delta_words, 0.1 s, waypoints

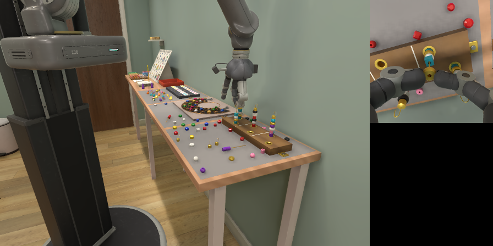R 197 237 788, 0 100 2, -3 -2 100, 9, tips 0 -19 158, 30 111 167, 0 13 160, -30 117 164. Base. Camera 1138, -1 36 93, 100 3 0

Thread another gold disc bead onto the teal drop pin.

R left 1 down 12 tipaway 0 close 9t500502499i500500500m500498498r500500500 B500500501
